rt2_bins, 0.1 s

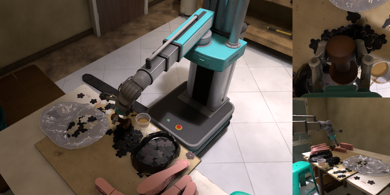R 753 68 150, 25 -33 -91, -80 -60 0, 36. Camera 1201 710 1026, -51 -51 -70, -70 71 0

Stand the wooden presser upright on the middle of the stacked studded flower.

0 123 135 131 120 122 137 154
